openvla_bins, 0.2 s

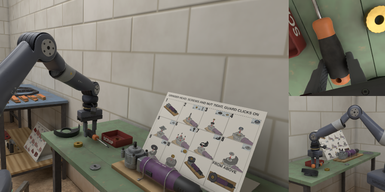R -267 184 1068, -6 98 18, -76 8 -65, 33. Camera 411, 6 -98 -17

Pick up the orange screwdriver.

139 105 117 139 128 137 0
